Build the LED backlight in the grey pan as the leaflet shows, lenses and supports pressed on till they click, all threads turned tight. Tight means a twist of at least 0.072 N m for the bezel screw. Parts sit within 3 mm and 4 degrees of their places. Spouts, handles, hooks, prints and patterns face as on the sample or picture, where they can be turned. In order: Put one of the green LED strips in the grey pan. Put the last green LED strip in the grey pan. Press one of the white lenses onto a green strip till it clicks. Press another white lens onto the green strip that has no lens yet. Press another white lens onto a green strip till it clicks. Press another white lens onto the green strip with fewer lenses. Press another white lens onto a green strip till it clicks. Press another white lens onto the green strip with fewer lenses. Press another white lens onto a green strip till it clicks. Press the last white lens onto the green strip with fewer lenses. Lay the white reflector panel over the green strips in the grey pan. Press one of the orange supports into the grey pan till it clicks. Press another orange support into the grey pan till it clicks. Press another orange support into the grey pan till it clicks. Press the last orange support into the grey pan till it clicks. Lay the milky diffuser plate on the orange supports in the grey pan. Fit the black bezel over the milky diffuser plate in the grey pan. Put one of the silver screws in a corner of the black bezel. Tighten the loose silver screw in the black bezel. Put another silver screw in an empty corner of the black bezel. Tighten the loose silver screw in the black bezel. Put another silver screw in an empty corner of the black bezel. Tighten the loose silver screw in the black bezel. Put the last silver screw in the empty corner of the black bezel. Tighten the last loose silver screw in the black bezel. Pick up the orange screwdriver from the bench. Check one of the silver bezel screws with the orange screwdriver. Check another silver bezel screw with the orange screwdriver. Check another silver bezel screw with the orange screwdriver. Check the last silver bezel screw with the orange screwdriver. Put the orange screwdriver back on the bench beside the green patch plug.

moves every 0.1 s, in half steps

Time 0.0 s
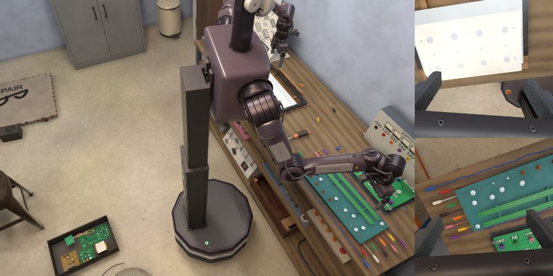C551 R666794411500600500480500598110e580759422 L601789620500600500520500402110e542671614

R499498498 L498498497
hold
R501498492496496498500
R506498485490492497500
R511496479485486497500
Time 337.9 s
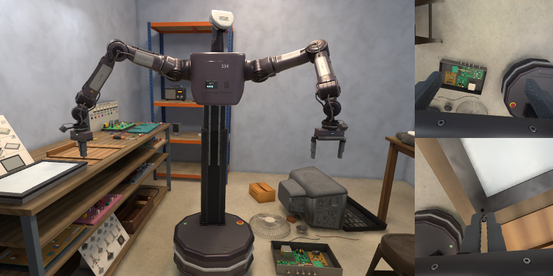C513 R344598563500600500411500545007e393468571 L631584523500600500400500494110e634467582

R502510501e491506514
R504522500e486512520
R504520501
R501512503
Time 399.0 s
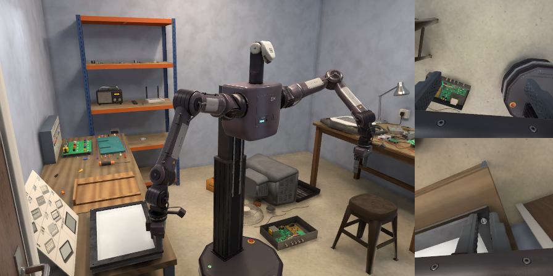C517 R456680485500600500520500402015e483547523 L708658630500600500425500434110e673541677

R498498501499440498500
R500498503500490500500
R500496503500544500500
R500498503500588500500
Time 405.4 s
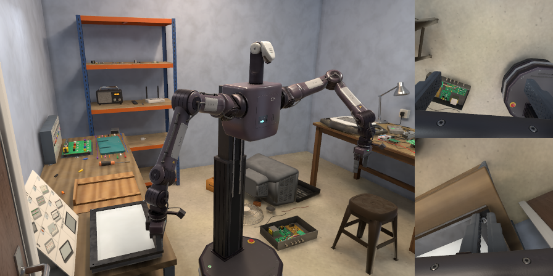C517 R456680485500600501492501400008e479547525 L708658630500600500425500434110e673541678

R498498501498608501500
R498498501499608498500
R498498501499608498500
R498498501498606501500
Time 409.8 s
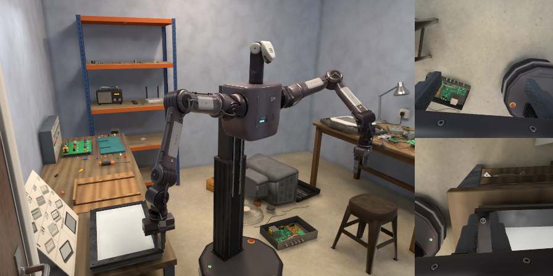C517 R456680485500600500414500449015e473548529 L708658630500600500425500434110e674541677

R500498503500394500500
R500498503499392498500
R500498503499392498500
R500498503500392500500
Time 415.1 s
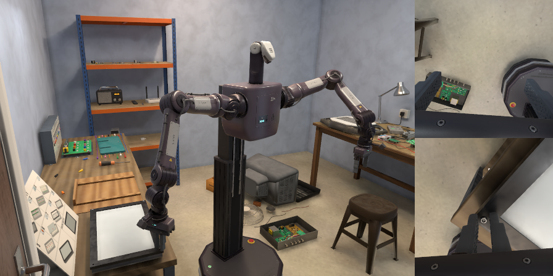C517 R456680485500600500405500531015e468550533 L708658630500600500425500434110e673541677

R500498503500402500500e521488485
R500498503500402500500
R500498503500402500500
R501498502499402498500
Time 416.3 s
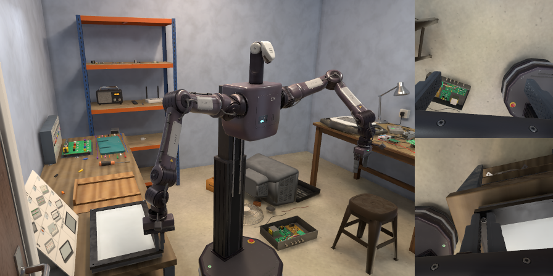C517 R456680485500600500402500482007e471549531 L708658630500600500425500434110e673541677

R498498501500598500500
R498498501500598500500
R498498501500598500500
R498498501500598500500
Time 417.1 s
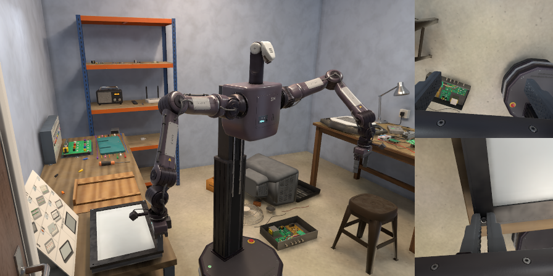C517 R456680485501600500476500597007e466552535 L708658630500600500425500434110e673541677

R498498501501598502500
R498498501498598501500
R498498501498600501500
R498498501500600500500
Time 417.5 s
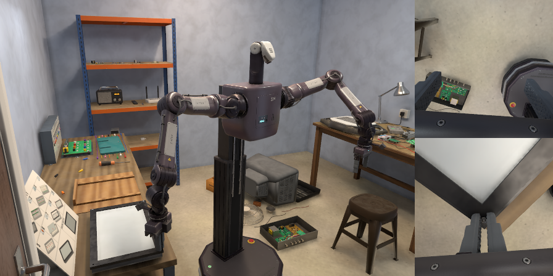C517 R456680485500600500548500588008e464553536 L708658630500600500425500434110e673541677

R498498501500600500500
R500498500500600500500
R498498501500592500500
R498498501500556500500
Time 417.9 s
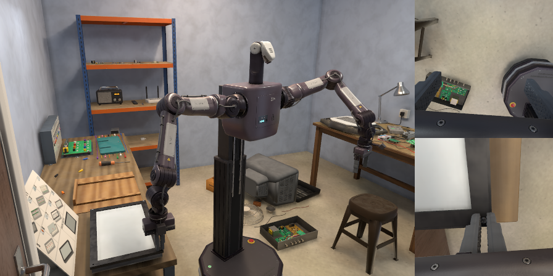C517 R456680485500600500594500533008e463554537 L708658630500600500425500434110e673541677

R498498501498520501500
hold
hold
R498498501500532500500
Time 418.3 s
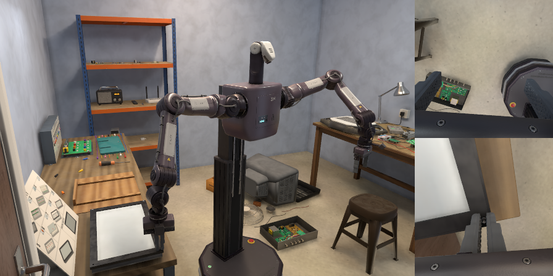C517 R456680485500600500597500524007e463554537 L708658630500600500425500434110e673541677

R498498501500566500500
R500498503500578500500
R500498503500572500500
R500498503500544500500
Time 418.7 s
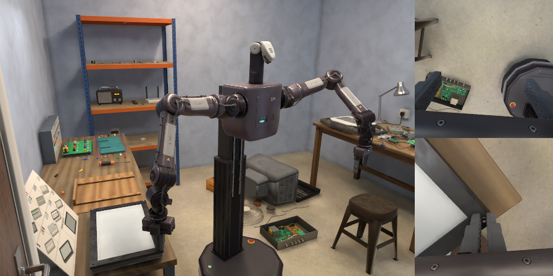C517 R456680485500600500596500473007e463555538 L708658630500600500425500434110e673541677

hold
hold
hold
R500498503500502500511
hold
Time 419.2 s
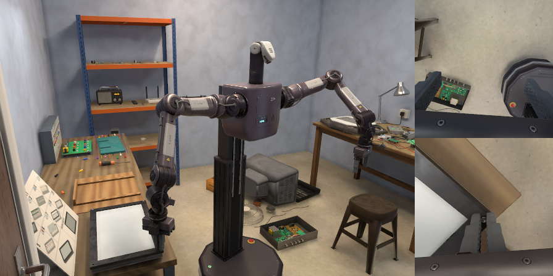C517 R456680485500600500594500466007e463555538 L708658630500600500425500434110e673541677

hold
hold
hold
hold
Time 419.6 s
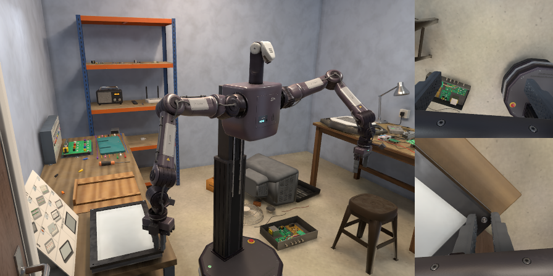C517 R456680485500600500594500466018e463555538 L708658630500600500425500434110e673541677

R500492503
R500484503
R501478502
R501476502
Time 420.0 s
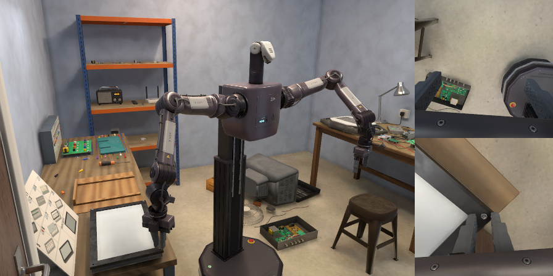C517 R456676485500600500594500466018e462553538 L708658630500600500425500434110e673541677

R500482503
hold
R498496501
hold
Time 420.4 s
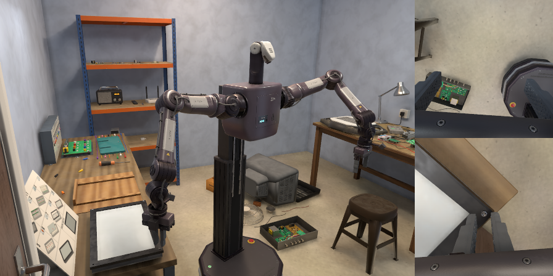C517 R456675485500600500594500466018e462552539 L708658630500600500425500434110e673541677

hold
B499499498
B496498494
B491495487
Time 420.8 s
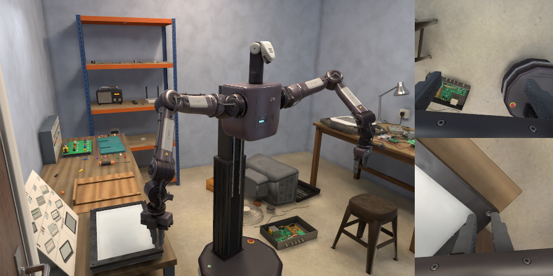C517 R454675486500600501593500465018e461552540 L707659628500600500424500435110e673541677

B486493479
R495500504 B481490472
B477488466
B473486460
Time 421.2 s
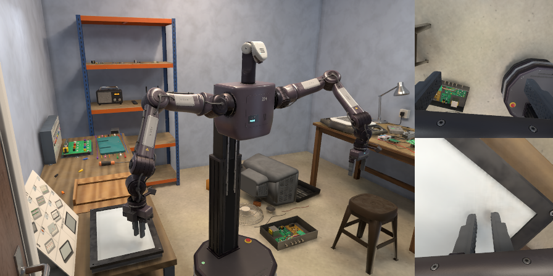C517 R431675500500600500590500456018e445551551 L696658618500600500419500442110e668541670

B468485453
B464483447
B461482442
B458480438
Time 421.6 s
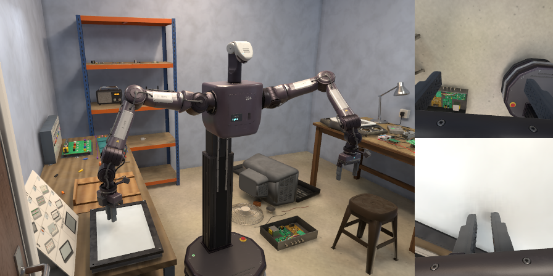C517 R393675529500600501581500442018e417551576 L675658601500600500410500456110e656541658

B455479433
B452478429
B449477425
B447476422
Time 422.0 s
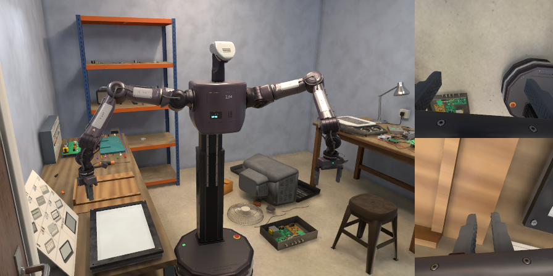C517 R352675577500600501566500425018e386551616 L642659584500600500403500477110e637541645

R501498504498500501500 B446475420
B445475419
B444475418
B443475417
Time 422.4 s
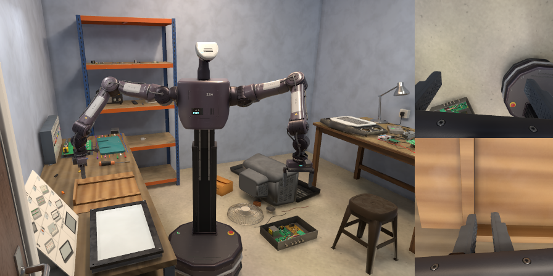C517 R319675641500600500545500411018e363551669 L602658575500600500400500502110e613541635

B444475417
R503496503 B444475418
B445475420
B446475422
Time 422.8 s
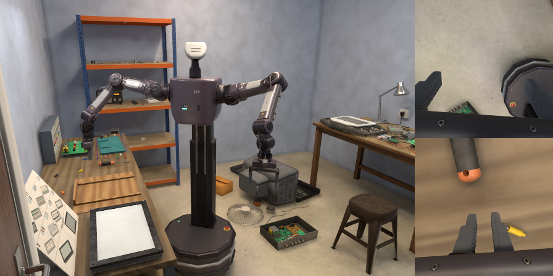C517 R305675702500600500525500403018e353551728 L566658576500600500403500524110e586541632

B448476424
B451478427
B454479430
B456479435
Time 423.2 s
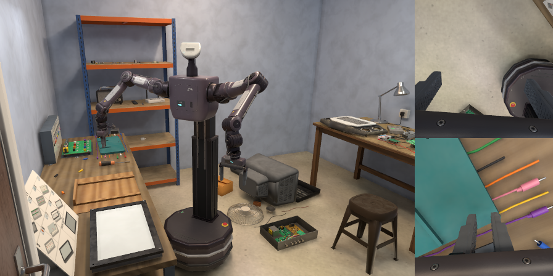C517 R305675774500600500500500400018e357551781 L527658586500600500412500548110e562541634

B459480440
B463482445
B467484450
B471486456
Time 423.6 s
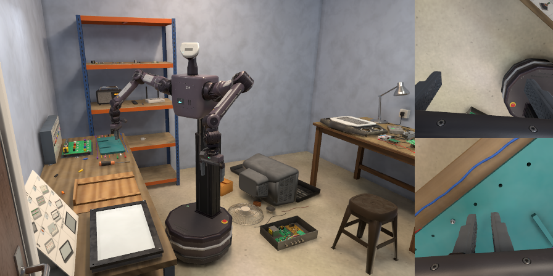C517 R315675820500600500483500401018e368551820 L503658598500600500421500561110e545541640

B475487462
B479489469
B483492475
B488494482
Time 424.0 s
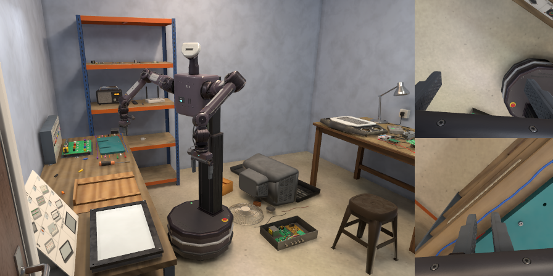C517 R324675844500600500474500403018e377551841 L491658606500600500427500568110e535541644

B493496490
hold
hold
hold
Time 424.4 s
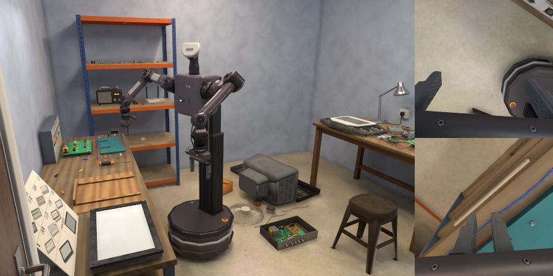C517 R325675846500600500473500404018e379551845 L489659607500600500428500569110e534541645

hold
hold
hold
hold
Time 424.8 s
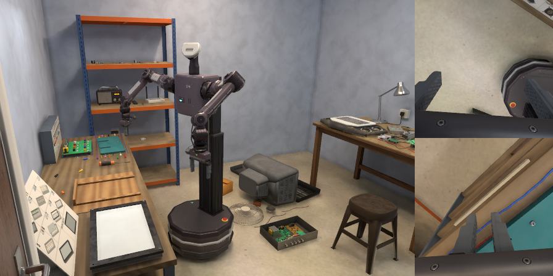C517 R325675847500600500473500404018e379551845 L489658607500600500428500569110e534541645

hold
R500498497
R493498488500494500500
R481498474500486500500
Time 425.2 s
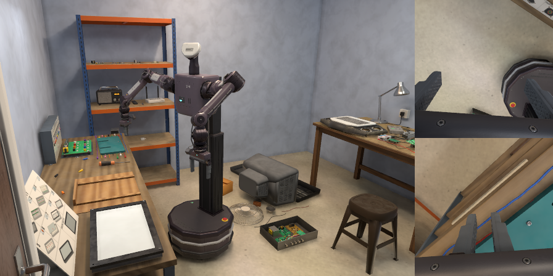C517 R323675845500600500477500403018e379552845 L489658607500600500428500569110e534541645

R467500457500478500500
R458502447500470500500
R458502447500468500500
R464502454500470500500
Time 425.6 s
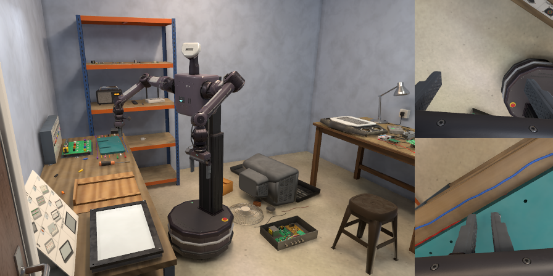C517 R315675835500600500495500400018e375561842 L489658607500600500428500569110e534541645

R475506466500482500500
R484510477500494500500
R494508490
R500502497
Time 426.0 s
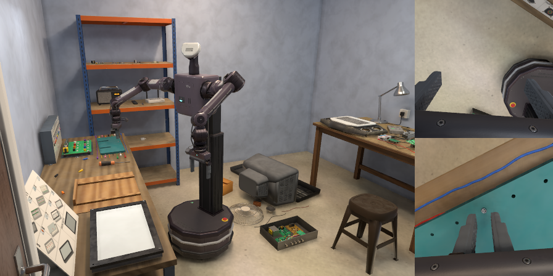C517 R310678829501600500504500400018e373568840 L489658607500600500428500569110e534541646

hold
hold
R503516500500498503500
R503534500
R503536500
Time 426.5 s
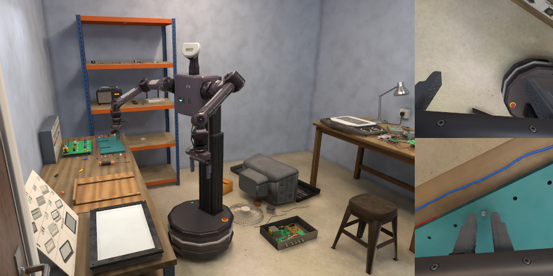C517 R310681829500600500505500400018e373570839 L489658607500600500428500569110e534541646

R503528500
R503514500
hold
hold
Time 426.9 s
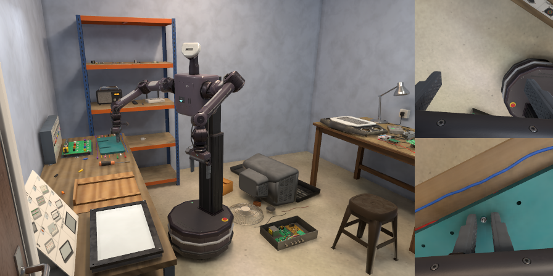C517 R310685829500600500505500400018e372573838 L489658607500600500428500569110e534541645

R503498500500500500482
hold
hold
hold
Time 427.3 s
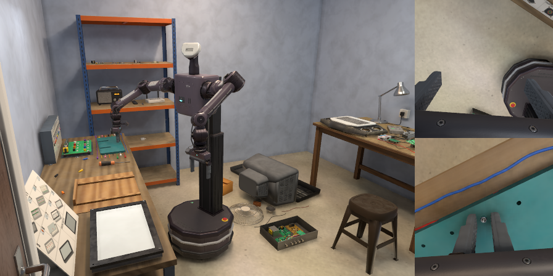C517 R310685829500600500505500400014e372573838 L489658607500600500428500569110e534541646

hold
hold
R503496500
R503482500
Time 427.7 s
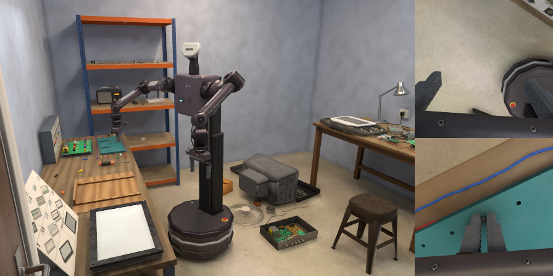C517 R310685829500600500505500400007e372573838 L489658607500600500428500569110e534541646

R504464502
R506446501
R509438498500498500500
R512454495500486500500
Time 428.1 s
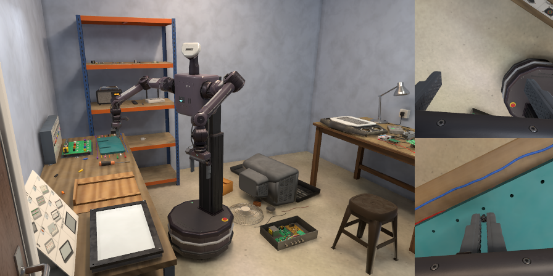C517 R311674829499600500507500400007e374565841 L489658607500600500428500569110e534541646

R513478494500474500500
R513494494500466500500
R513498494500464500500
R513498494500464500500
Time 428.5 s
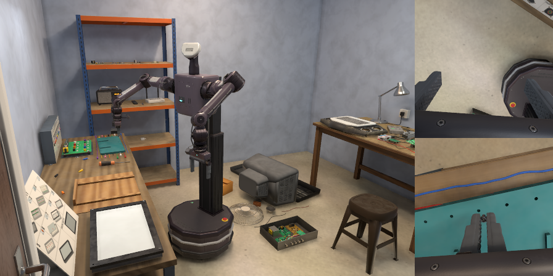C517 R314673827500600500532500405007e375561842 L489658607500600500428500569110e534541645

R515496496500464500500
R518496493500464500500
R518498493500464500500
R515498493500464500500
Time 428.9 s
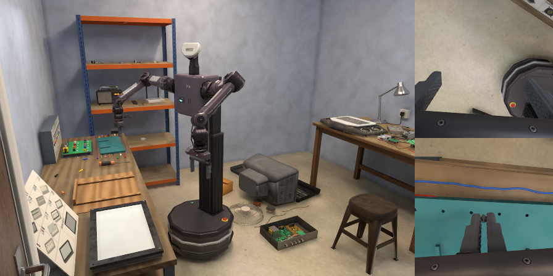C517 R317672826500600500557500418007e375559842 L489658607500600500428500569110e534541645

R515498493500466500500
R515496493500466500500
R518496493500464500500
R516498494500464500500
